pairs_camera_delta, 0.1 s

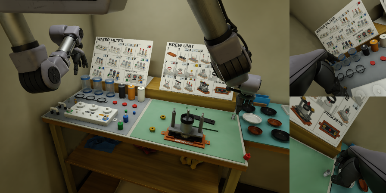R 486 70 961, 0 88 47, 48 -41 77, 27, tips 15 26 125, 22 68 125, 5 68 125, -11 40 66, -27 38 60. L -342 -147 985, -1 88 47, -13 46 -88, 96, tips 15 12 123, 26 -105 124, 5 -106 125, -16 -106 122, -40 -102 103. Base. Camera 569, 1 -88 -47

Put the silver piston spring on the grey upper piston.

R: position x=-8 y=+8 z=+9 grip=+1 thumb thumb_x=+0 thumb_y=+0 thumb_z=+0 index index_x=+0 index_y=+0 index_z=+0 middle middle_x=+0 middle_y=+0 middle_z=+0 ring ring_x=+0 ring_y=+0 ring_z=-1 little little_x=+0 little_y=+0 little_z=+0 | L: position x=+0 y=+0 z=+0 | base forward=+0 left=+0 turn_left=+0.0
